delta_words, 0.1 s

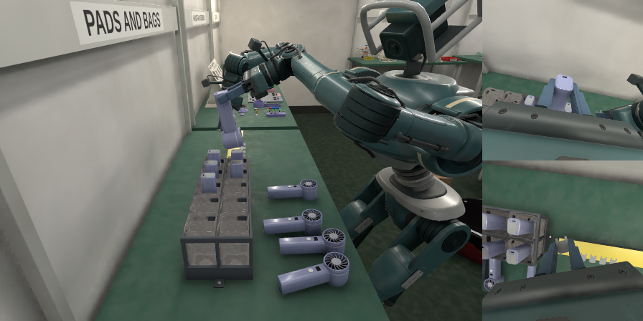R -72 339 938, -26 96 -10, -35 0 94, 22. L -52 193 762, -90 43 1, 1 0 100, 29. Base. Camera 1351, -1 45 89, 100 2 0

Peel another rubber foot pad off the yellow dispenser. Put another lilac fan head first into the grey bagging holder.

R left 6 up 9 near 18 ccw 2 close 6 L left 29 down 14 near 8 tipleft 8 close 9 B500500500
